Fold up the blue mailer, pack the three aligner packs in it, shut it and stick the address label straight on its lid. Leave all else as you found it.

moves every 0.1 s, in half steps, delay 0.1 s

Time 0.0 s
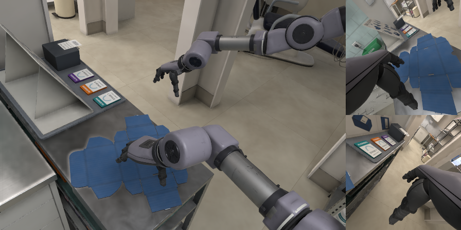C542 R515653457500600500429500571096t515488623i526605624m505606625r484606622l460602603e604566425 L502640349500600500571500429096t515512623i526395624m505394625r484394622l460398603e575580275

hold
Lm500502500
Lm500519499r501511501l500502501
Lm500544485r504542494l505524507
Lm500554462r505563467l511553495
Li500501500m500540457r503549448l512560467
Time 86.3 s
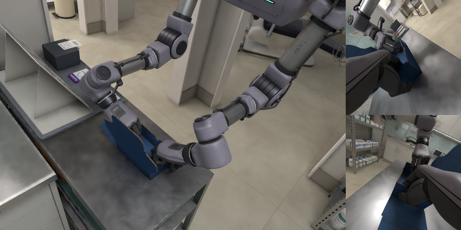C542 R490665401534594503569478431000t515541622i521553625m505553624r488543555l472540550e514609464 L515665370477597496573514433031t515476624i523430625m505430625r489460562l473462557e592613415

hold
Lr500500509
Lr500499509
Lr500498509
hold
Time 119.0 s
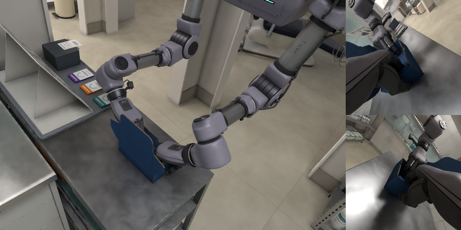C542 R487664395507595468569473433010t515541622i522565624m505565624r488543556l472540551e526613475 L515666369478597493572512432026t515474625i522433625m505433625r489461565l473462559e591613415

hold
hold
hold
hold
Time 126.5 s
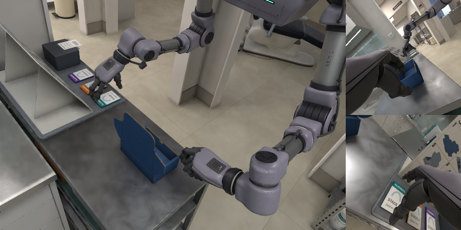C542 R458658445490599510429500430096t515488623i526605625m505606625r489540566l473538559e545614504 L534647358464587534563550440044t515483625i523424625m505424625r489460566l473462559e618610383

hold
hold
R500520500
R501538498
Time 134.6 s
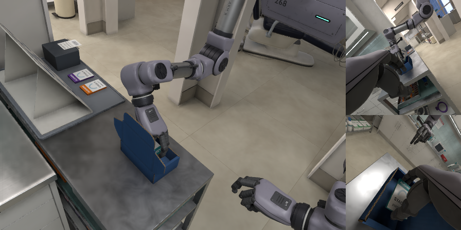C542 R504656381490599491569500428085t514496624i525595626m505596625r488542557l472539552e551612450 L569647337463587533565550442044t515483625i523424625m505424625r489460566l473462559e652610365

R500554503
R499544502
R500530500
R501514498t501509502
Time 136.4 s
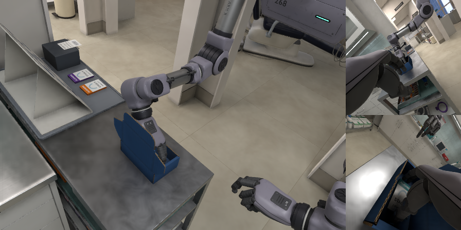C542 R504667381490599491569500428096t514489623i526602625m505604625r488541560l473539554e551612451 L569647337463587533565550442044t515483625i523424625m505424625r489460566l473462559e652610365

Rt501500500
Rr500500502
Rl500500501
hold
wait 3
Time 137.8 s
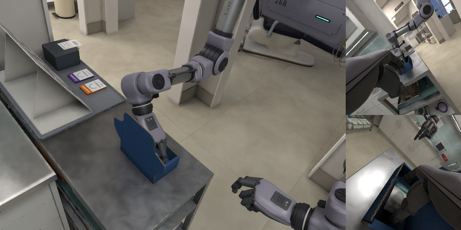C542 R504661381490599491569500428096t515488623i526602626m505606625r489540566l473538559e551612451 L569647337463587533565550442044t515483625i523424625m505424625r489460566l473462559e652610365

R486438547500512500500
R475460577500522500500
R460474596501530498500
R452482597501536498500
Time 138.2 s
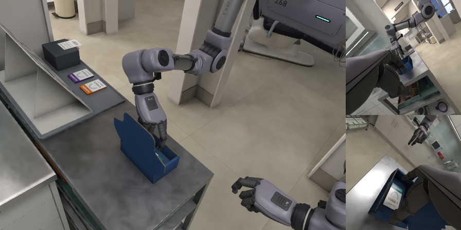C542 R501648390489599491563500422096t515488623i526602626m505606625r489540566l473538559e550614460 L569647337463587533565550442044t515483625i523424625m505424625r489460566l473462559e652610365

R439490590500542500500
R432498586498548499500
R423504587498554499500
R421506583500554500500
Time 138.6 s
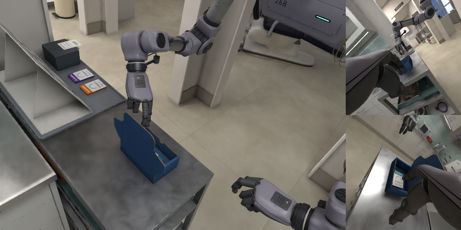C542 R490645409487599495537500407096t515488623i526602626m505606625r489540566l473538559e540611488 L569647337463587533565550442044t515483625i523424625m505424625r489460566l473462559e652610365

R420506585502556501500
R421506583499554502500
R420506585499556502500
R420506582500554503500
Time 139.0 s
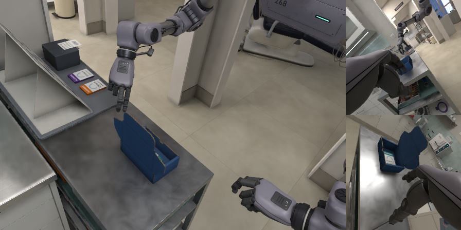C542 R474646427487599500499500400096t515488623i526602626m505606625r489540566l473538559e531599511 L569647337463587533565550442044t515483625i523424625m505424625r489460566l473462559e652610365

R420506582502554501500
R421506583502554501500
R421508583502554501500
R423510582500554500500
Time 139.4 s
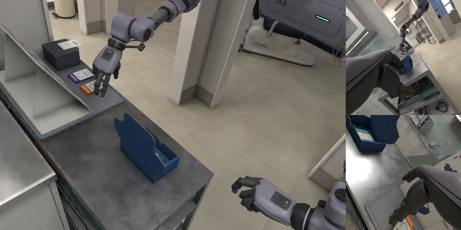C542 R457647444488599505462500408096t515488623i526602626m505606625r489540566l473538559e525586524 L569647337463587533565550442044t515483625i523424625m505424625r489460566l473462559e652610365

R429516574499550502500
R442526564500542503500
R465548538502526501500
R486560514
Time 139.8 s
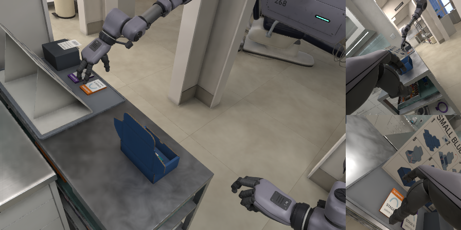C542 R443650459490599509433500426096t515488623i526602625m505606625r489540566l473538559e522582527 L569647337463587533565550442044t515483625i523424625m505424625r489460566l473462559e652610365

R499546502
hold
hold
hold
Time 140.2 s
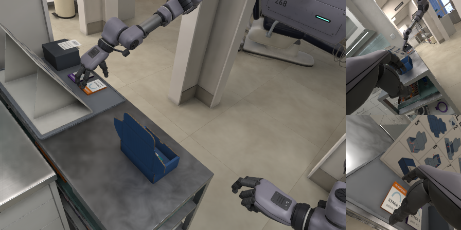C542 R441658461490599509430500429096t515488623i526602625m505606625r489540566l473538559e525589521 L569647337463587533565550442044t515483625i523424625m505424625r489460566l473462559e652610365

hold
hold
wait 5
R498520499500502500500
R498538496502504501500
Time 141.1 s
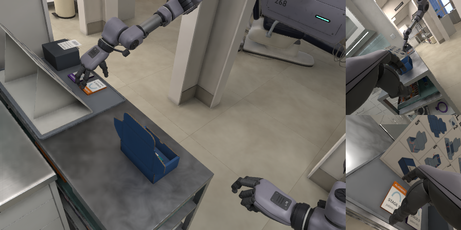C542 R441658461490599510430500429096t515488623i526603625m505606625r489540566l473538559e525589521 L569647337463587533565550442044t515483625i523424625m505424625r489460566l473462559e652610365

R499542494
R500532497
R500516500
R500506500
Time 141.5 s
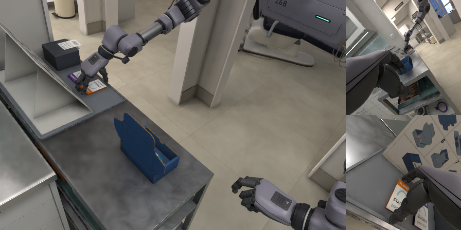C542 R441666461490599510428500430096t515488623i526603625m505606625r489540566l473538559e528595515 L569647337463587533565550442044t515483625i523424625m505424625r489460566l473462559e652610365

hold
Ri500503499
Ri500504499
hold
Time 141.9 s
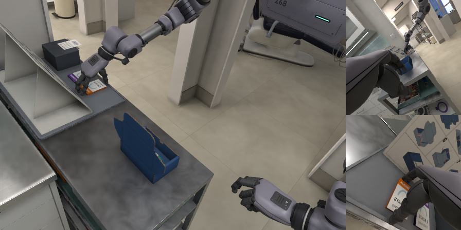C542 R441666461490599511428500430096t515487623i526603625m505606625r489540566l473538559e528595515 L569647337463587533565550442044t515483625i523424625m505424625r489460566l473462559e652610365

Rt500507502i500499500m500498500
Rt500510502i499494501m500495500
Ri499492501m500495500
Rt501507501i499493501m500495500
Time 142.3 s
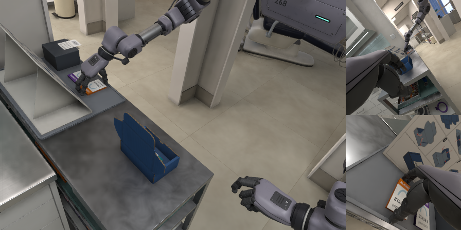C542 R441666461490599511428500430096t514491624i526603625m505604625r489540566l473538559e528595515 L569647337463587533565550442044t515483625i523424625m505424625r489460566l473462559e652610365

Rt501507500i499495500m500495500
Ri500495500m500495500
Rt501500500i500499500m500495500
R502502501t500505501i500497501m500498500
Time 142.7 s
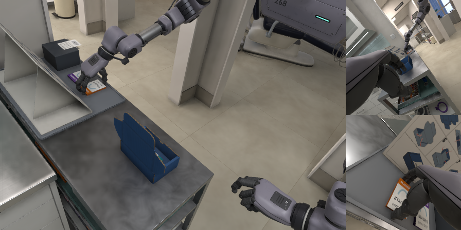C542 R441666461490599511428500430087t515496624i525598625m505598625r489540566l473538559e528595515 L569647337463587533565550442044t515483625i523424625m505424625r489460566l473462559e652610365

Rt500510501i500495501m500497500r500500498l500500498
Rr500500497
Rt500510501i500494501m500496500l500500497
Rr500500497
Rr500500497l500500498
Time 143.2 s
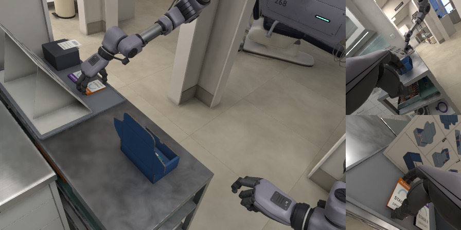C542 R441666461490599510428500430086t515498624i525598625m505598625r489540563l473538557e528595515 L569647337463587533565550442044t515483625i523424625m505424625r489460566l473462559e652610365

Rl500500498
Rr500501497l500500498
hold
R502500501l500501498
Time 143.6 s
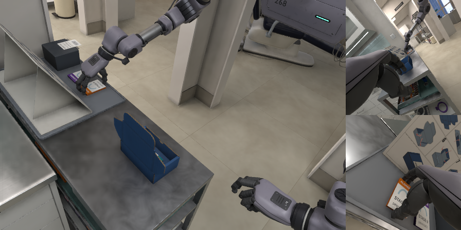C542 R441666461490599510428500430085t514498624i525598625m505598625r488541559l473538554e528595515 L569647337463587533565550442044t515483625i523424625m505424625r489460566l473462559e652610365

R502490501r500501499
R500474500
R498444499
R500422497500498500500
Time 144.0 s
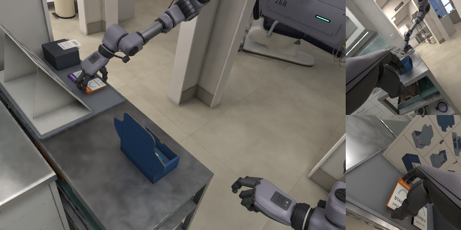C542 R441663461490599510428500430085t514497624i525597625m505598625r488542558l473539553e528594517 L569647337463587533565550442044t515483625i523424625m505424625r489460566l473462559e652610365

R513422487500490500500
R527440473498482499500
R547460450498468499500
R561480436501458498500
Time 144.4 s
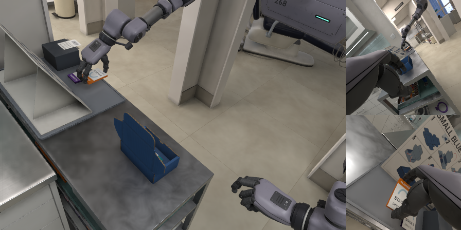C542 R445648457489599509435500424085t514497624i525597625m505598625r488542558l473539553e523583526 L569647337463587533565550442044t515483625i523424625m505424625r489460566l473462559e652610365

R572492425501450498500
R576496420498448499500
R576496420498446499500
R575496421500448500500
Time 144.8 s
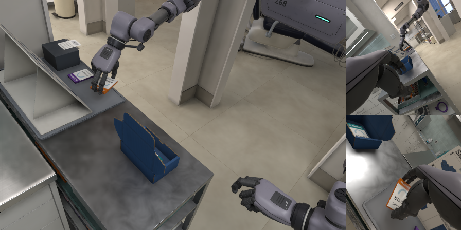C542 R459646441486599505465500406085t514497624i525597625m505598625r488542558l473539553e526587523 L569647337463587533565550442044t515483625i523424625m505424625r489460566l473462559e652610365

R573496420498448499500
R577496418500446497500
R575496421501446498500
R574496419500446500500
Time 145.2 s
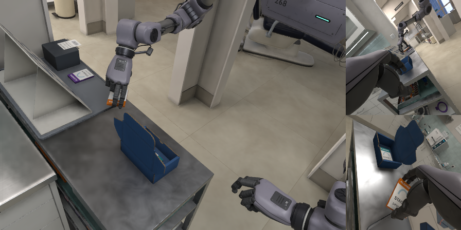C542 R475646425486599500502501400085t514497624i525597625m505598625r488542558l473539553e531599511 L569647337463587533565550442044t515483625i523424625m505424625r489460566l473462559e652610365

R574496419498446499500
R574496419500448497500
R570498421501452498500t502509502l500501499
R564502418501454498500
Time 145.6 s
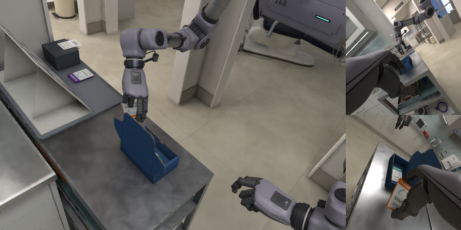C542 R490645408487599495539500408085t514497624i525597625m505598625r488542558l473539552e540610490 L569647337463587533565550442044t515483625i523424625m505424625r489460566l473462559e652610365

R554506418501462498500
R546508419500468500500
R542510418500472500500t500509501m500496501
R538512423500474500500
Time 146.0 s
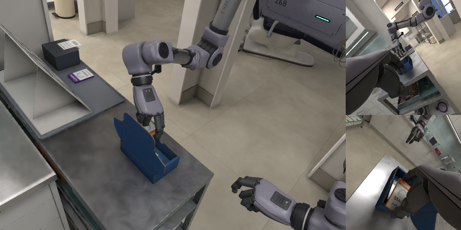C542 R501646391488599492562501421085t516497625i525597625m505598625r488542558l472540552e549614464 L569647337463587533565550442044t515483625i523424625m505424625r489460566l473462559e652610365

R524508447501484498500
hold
R500500500500500500500
hold
